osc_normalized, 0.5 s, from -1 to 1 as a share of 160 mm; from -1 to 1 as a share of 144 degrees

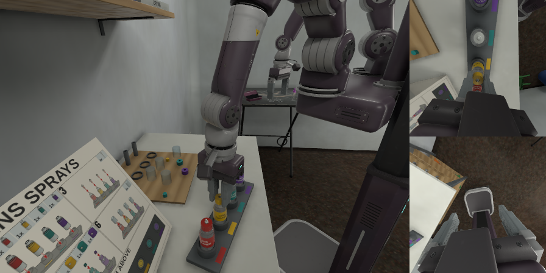R 349 -28 1019, 0 0 -100, 0 -100 0, 94. L 68 568 924, 0 1 -100, -94 -33 -1, 24. Base. Camera -230 824 1284, 73 -53 -44, -60 -80 -3

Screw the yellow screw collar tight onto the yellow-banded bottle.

[0.000, -0.002, 0.000, 0.000, 0.000, 0.000, -1.00, 0.002, -0.012, 0.007, 0.001, -0.001, 0.325, 0.18, 0.000, 0.000, 0.000]
